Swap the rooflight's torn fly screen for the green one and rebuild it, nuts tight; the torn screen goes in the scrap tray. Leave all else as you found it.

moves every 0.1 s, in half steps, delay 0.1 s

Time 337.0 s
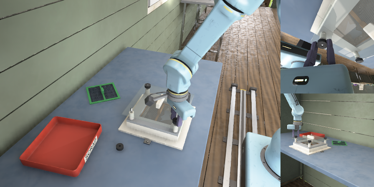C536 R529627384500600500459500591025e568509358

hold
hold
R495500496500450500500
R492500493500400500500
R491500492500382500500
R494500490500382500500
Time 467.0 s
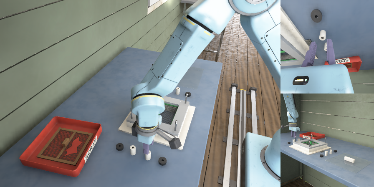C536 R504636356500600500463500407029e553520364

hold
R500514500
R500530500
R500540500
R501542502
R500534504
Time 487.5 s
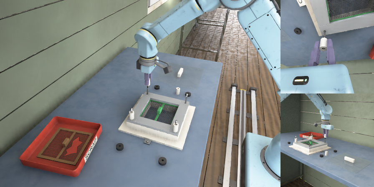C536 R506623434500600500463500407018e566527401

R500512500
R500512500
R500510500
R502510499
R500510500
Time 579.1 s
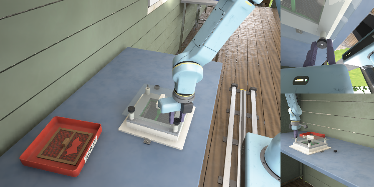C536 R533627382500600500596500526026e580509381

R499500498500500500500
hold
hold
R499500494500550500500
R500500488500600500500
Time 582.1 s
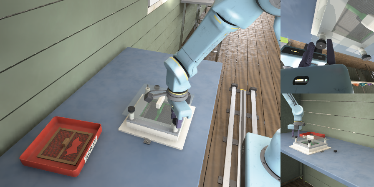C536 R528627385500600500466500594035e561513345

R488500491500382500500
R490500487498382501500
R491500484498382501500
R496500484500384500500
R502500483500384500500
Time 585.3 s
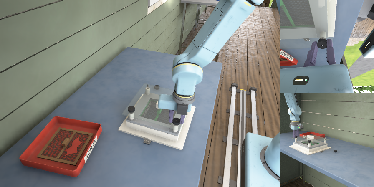C536 R533627380500600500595500469025e578508376

R488500491500620500500
R484500493502620499500
R484500495502618499500
R483500498500620500500
R483500503500618500500
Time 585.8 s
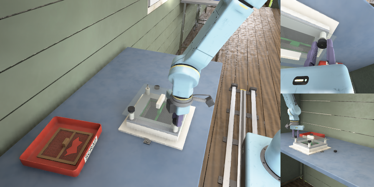C536 R531627378500600500514500401025e574508367

R484500504500618500500
R486500508502618499500
R487500510502620499500
R489500513502620499500
R492500514502620499500
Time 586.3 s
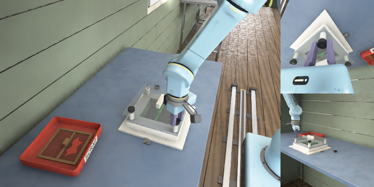C536 R528627379500600500418500443025e570509360

R496500514502620499500
R499500514501620497500
R503500514501620497500
R505500513501620497500
R508500509501616497500
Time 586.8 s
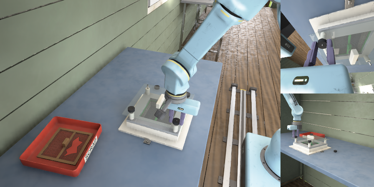C536 R527627382500600500413500549025e565511352

R508500507499596498500
R506500503500574500500
R505500502500554500500
R503500501500538500500
R503500501499522498500
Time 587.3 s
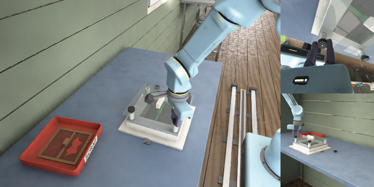C536 R529627384500600500474500597025e562512345

hold
R500500500500504500500
hold
hold
R500500500500502500510
hold
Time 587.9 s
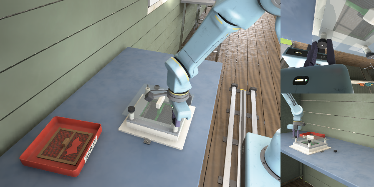C536 R529627384500600500483500599025e562513344

hold
hold
hold
hold
R499472503
R499442510500498500500
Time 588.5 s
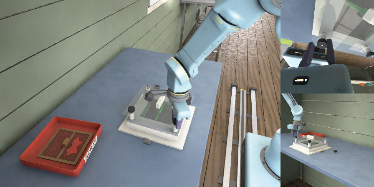C536 R529627384500600500484500599035e562513344

R498432529500480500500
R494444547500456500500
R490468568500434500500
R489490582500418500500
R486500589500412500500
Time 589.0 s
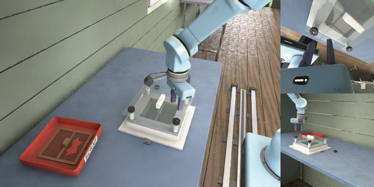C536 R528614394500600500455500589035e569508349

R487500590500410500500
R488500592501406502500
R486502593499406503500
R487500590500406500500
R486500593500406500500
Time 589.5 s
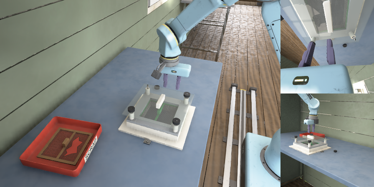C536 R524614419500600500403500525035e565513369

R488500592501406502500
R489504594501404502500
R487508595501402502500
R486524593501406502500
R488550588500414500500
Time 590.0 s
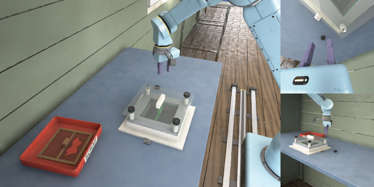C536 R520614444500600500420500439035e564521390

R489572566500432500500
R493588541501456502500
R497580515501480502500
R498560504
R500534500
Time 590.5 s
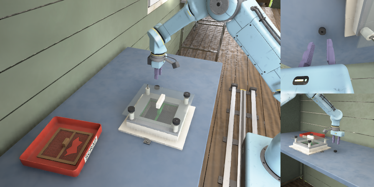C536 R518633459500600500462500407035e561536407

R501514497500500500500
hold
hold
hold
R500514500
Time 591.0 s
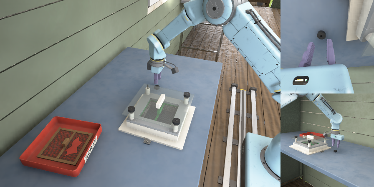C536 R518637459500600500462500407035e560538408

R500528500
R500540500
R501540502
R502534503
R504520507
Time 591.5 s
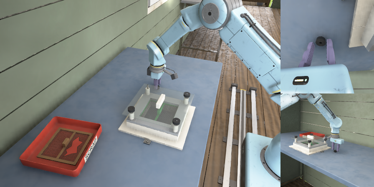C536 R518646459500600500462500407035e558542411

R503510505
hold
hold
R500498500500500500465
hold
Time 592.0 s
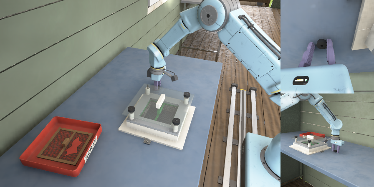C536 R518648460500600500462500407035e558544412

hold
hold
hold
hold
hold
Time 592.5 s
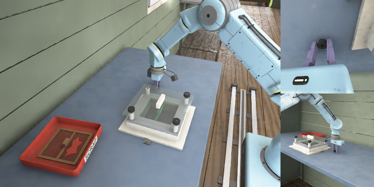C536 R518647460500600500462500407026e558544412

hold
R500482500
R500460500
R500430500
R499408498500498500500
R497392490500488500500
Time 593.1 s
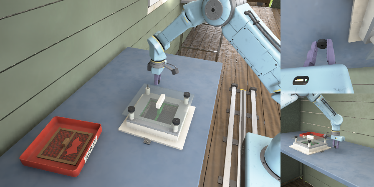C536 R518637460500600500463500407026e560539410

R493392479500470500500
R481414454500438500500
R474440430500408500500
R470470418500394500500
R471494420498394501500
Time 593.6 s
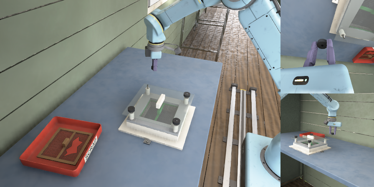C536 R514614448500600500516500401026e567526400

R475520431498408501500
R482538448500430500500
R489544472500464500500
R495540491500488500500
R500524500
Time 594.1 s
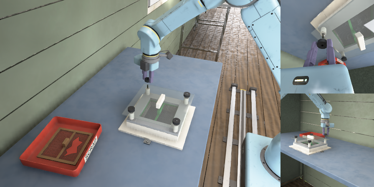C536 R509621434500600500571500430026e567524399

hold
hold
R500500500
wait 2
R502504503498472501500
R503506505498442501500
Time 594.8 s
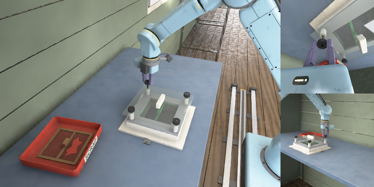C536 R509623434500600500573500432026e567525399

R505506509500428500500
R502502508501424502500
R500502509500422500500
R500504509500422500500
R500504509498424501500
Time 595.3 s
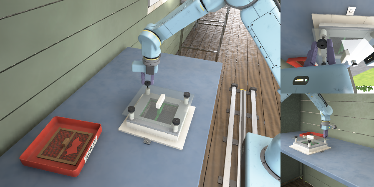C536 R510624437501600500600500495026e570528405

R498506508498430501500
R498504505500458500500
R498502501500486500500
R500500500
hold
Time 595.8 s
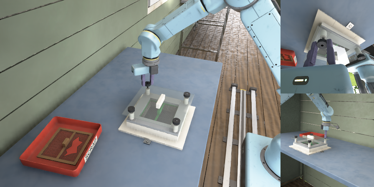C536 R510625438500600500594500535026e572530410

hold
R500504500
R500508500
R500510500
R502506499500506500500
R502502495500546500500
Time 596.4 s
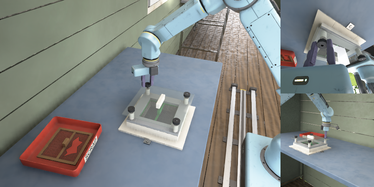C536 R510627438500600500594500535026e572531410

R501500490500588500500
R499500489502608499500
R496500489502610499500
R494500490500610500500
R492500491500614500500e466492460
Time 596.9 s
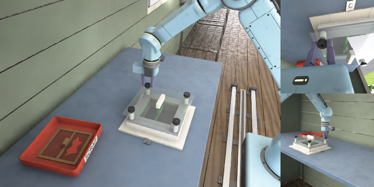C536 R510627435500600500592500461026e568528404

R489500493501616497500e463496459
R487500494501614497500
R486500496499614498500
R486500499499616498500
R486500503499618498500
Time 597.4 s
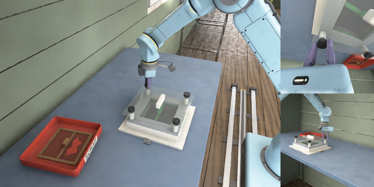C536 R507627433500600500510500400026e560527394

R487500505499616498500
R489500509499614498500
R490500510499616498500
R493500511499616498500
R494500513499616498500
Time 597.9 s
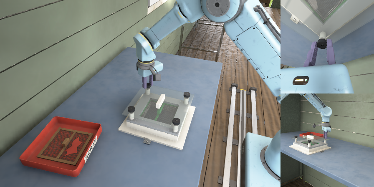C536 R504627435500600500416500446026e551529386

R498500513501614497500
R501500513501614497500
R503500514499616498500
R505500513499616498500
R508500509499616498500
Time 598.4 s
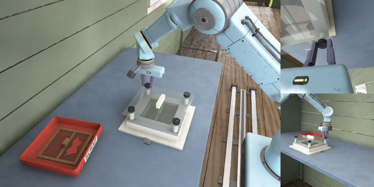C536 R504627438499600500413499549026e544534380

R509500508501616497500
R510500506498616497500e463532468
R511500503499612498510
R507500505499576498500
R504500507
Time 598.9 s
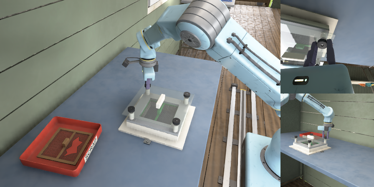C536 R507627440500600500503500600026e535541371

R498500505500466500500
R489500501500412500500
R485500497500388500500
R485500495500382500500
R487498489501382502500
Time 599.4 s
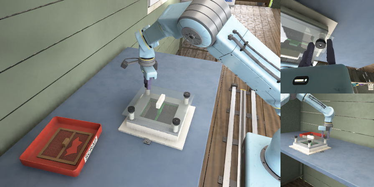C536 R505627440500600500464500593036e538539375

R489500488498382501500
R491500484500382500500
R496500484500382500500
R501498481500382500500
R503500485500382500500
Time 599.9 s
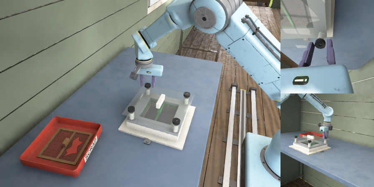C536 R503627437500600500400500509036e546533382

R507500484498384501500
R510500485498384501500
R512500489501382502500
R516500491501382502500
R518498495500382500500
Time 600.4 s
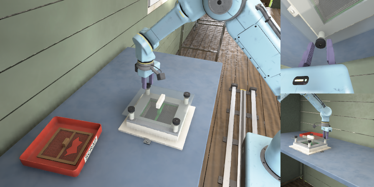C536 R505627433500600500448500415036e554528389

R518500499500382500500
R515500503498384501500
R517500506498382501500
R515500510500384500500
R511500512500386500500
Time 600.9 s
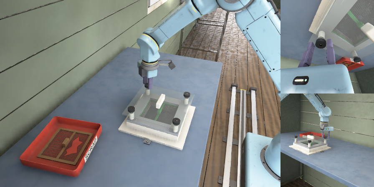C536 R509627433500600500553500415036e564526398

R508500514498388501500
R506500515498388501464
R500500512498418501500
R494500506500464500500
R494500501500492500500
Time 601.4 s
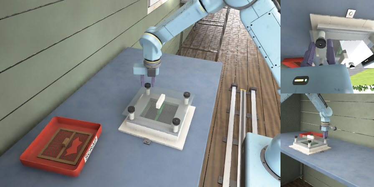C536 R511627436500600500600500497029e570528407

hold
hold
R497500495500548500500
R497500490500596500500
R494500490500612500500
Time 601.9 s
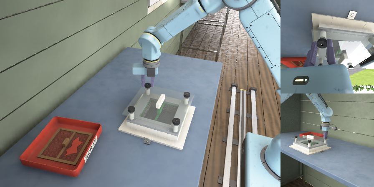C536 R510627436500600500599500488026e569529406

R491500489502614499500
R489500493502616499500
R487500494502618499500
R486500496500618500500
R486500499499620498500
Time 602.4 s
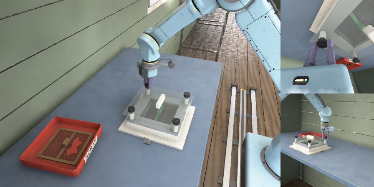C536 R508627434500600500537500407026e563527397

R486500503499620498500
R485500506499620498500e459512464
R486502508499620498500e460514465
R490502510502620499500
R492502514502620499500
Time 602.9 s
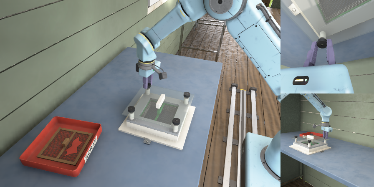C536 R505627434500600500434500425026e553529388

R495502515501620497500
R497502515501618497500
R501502513501620497500
R503502514501620497500
R507502512501620497500
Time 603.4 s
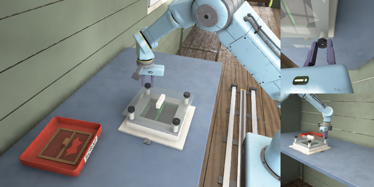C536 R504627437500600500404500527026e545533381

R509502511499620498500
R509502508499620498500
R512502505499618498500
R511502503499616498510
R507500505499578498509
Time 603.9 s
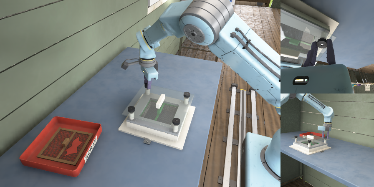C536 R506627440499600500481500598026e537539373

R504502507
R497500506500468500500
R489500501500414500500
R485498497500386500500
R485500495500382500500
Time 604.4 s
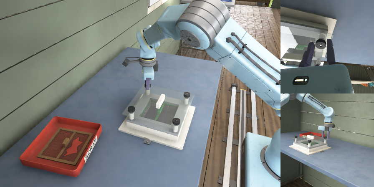C536 R506627441500600500485500599035e537540374

R485500490501382502500
R489500488501384502500
R491498484500382500500
R496498484500382500500
R499500482500384500500
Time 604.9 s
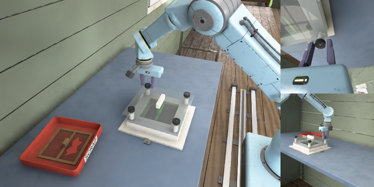C536 R503627438500600500405500530035e544534381

R504500482500382500500
R507500484500382500500
R511500487498382501500
R514500488498384501500
R514500492500384500500
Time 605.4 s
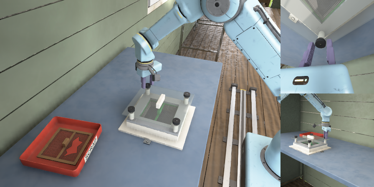C536 R504627434500600500431500428035e553529388

R516498496501384502500
R517500497500382500500
R517500502500382500500
R516500507498382501500
R515500510498384501500
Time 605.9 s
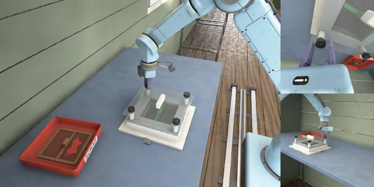C536 R508627432500600500533500406035e562526396

R513500511500386500500
R508500514501388502500
R507500517498388501465
R501500513498418501500
R494500506500462500500
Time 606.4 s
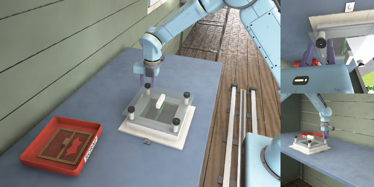C536 R511627436500600500599500484033e570528406

R496500500
hold
hold
R499500494500548500500
R496500489500594500500
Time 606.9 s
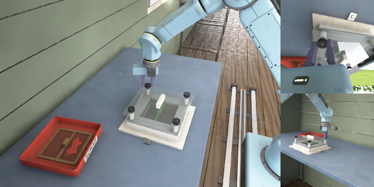C536 R510627437500600500600500501025e570529408

R493500488500610500500e469490462
R491500489500612500500
R488500491499614498500
R487500494499616498500
R485500497499618498500
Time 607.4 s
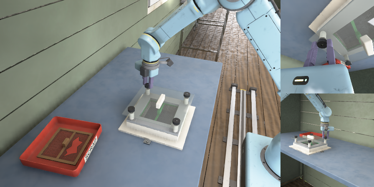C536 R509627434500600500556500417025e564527399

R484500500499620498500
R485502502499620498500
R485502506499616498500
R486502508499618498500
R488502511502620499500
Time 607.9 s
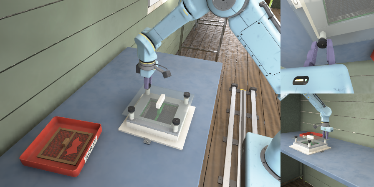C536 R506627434500600500452500413025e555528390

R491502512502618499500
R495502515502618499500
R497502515501618497500
R500502516499620498500
R503502514501618497500
